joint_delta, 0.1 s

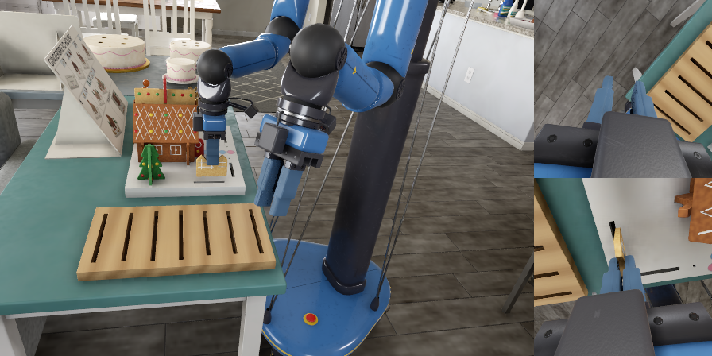R joints -40 11 80 0 -92 50, 404 60 88, -1 -1 -100, -17 -99 1, 7. L joints 35 -1 117 0 -96 -18, 413 448 217, 28 19 -94, 31 -94 -10, 26. Torso joints 782. Base. Camera 625 903 549, -35 -79 -50, -93 35 9

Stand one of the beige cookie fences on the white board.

R499514473501517501501 L500499501500500500500 B500500500
